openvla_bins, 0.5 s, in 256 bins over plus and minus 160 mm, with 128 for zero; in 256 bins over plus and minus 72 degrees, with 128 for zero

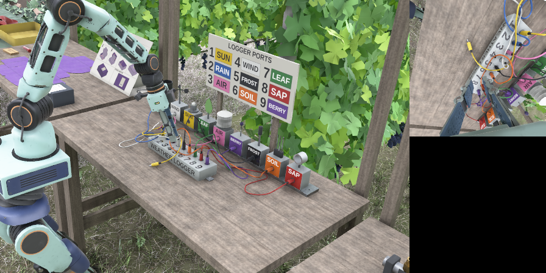R -117 -10 1706, 28 84 46, 8 -50 86, 28. Base. Camera 922, 5 -89 -45

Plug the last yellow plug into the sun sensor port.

82 161 152 125 114 150 51 128 128 128
